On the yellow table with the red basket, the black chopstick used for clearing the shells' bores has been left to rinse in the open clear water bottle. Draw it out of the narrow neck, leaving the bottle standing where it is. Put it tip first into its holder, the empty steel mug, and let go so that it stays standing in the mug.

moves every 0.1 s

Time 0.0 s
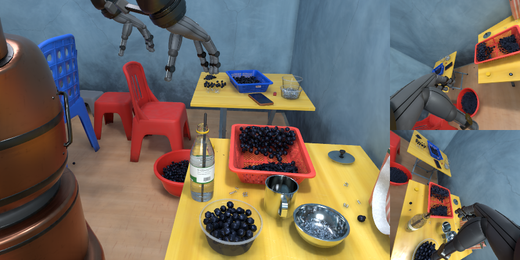C526 R497538396500600500579500562080t513490603i518589604m503590605r489590602e439429357 L457541470500600500422500438081t513510603i518411604m503411605r489410602e396432440

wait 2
Ri501500500r500491501
Rm501500500r500464495
Ri502500500m502500500r502446473
Rr502457456
Rr502481461
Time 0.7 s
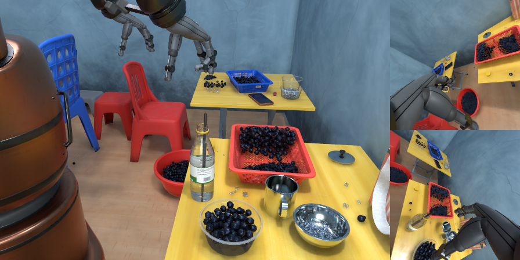C526 R497538396500600500579500562080t513490603i519589604m505590605r490543587e439429357 L457541470500600500422500438081t513510603i518411604m503411605r489410602e396432440

Rr501497479
hold
Rt500501500i500499500m500499500r500500497
R501503504t500512501i500485501m500488500
R504508509t500512501
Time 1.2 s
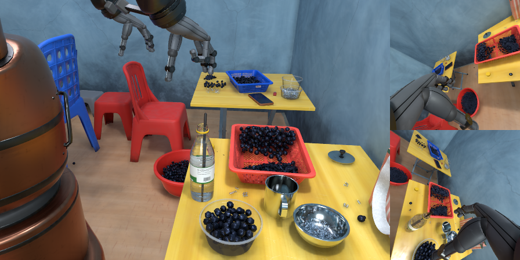C526 R497538396500600500579500562080t513493604i520584605m505586605r492534556e440429358 L457541470500600500422500438081t513510603i518411604m503411605r489410602e396432440

R506512513t500514501i500488500m500488500
R508515515t500512500i500489500m500488500
R508516516t500513500i500488500m500488500
R508516517t500506500i500495500m500488500
R507515517t500504500i500496500m500495500
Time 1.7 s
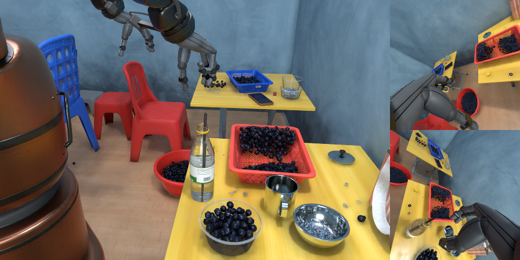C526 R501547404500600500579500562041t513512605i520565605m505566605r492534555e450434366 L457541470500600500422500438081t513510603i518411604m503411605r489410602e396432440

R507516517t500503500i500498500m500496500
R507517515t500503500
R507518514i500498500m500498500
R505518511t501511498i500494499m500494498r500500498
R503517507t500501500i500499500m501500500r501500500
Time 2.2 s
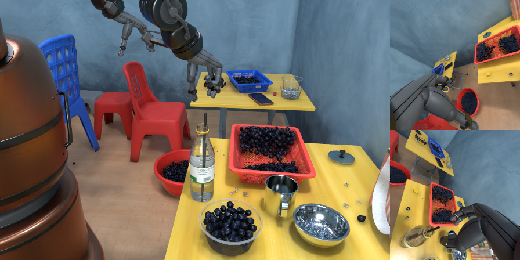C526 R505556412500600500579500562032t513517604i520561605m505561605r492534555e459441374 L457541470500600500422500438081t513510603i518411604m503411605r489410602e396432440

R501512502i500501500m500502500r500500501
R500505501m500503501r500500501
hold
Ri500501500
Rt500502500i500499500m500499500
